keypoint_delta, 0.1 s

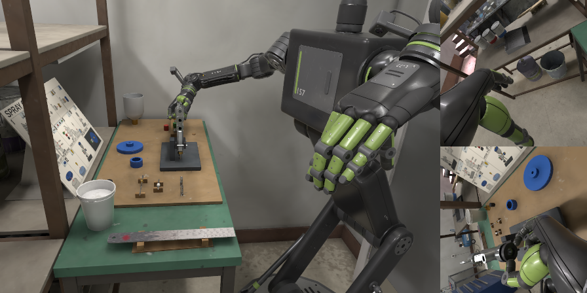R -132 366 1145, 27 0 -96, -68 71 -19, 16, tips 16 22 107, 18 62 108, 6 45 64, -10 43 57, -22 42 52. L 177 181 365, 0 100 0, 92 0 39, 96, tips 15 12 123, 21 -106 124, 4 -106 125, -13 -107 122, -28 -104 102. Base. Camera 534, 2 40 92, 100 -4 0

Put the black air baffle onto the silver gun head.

R500501498497502500503496501t500502499i500496499m500500500r500500500l500500500 L500500500500500500500500500 B500500500
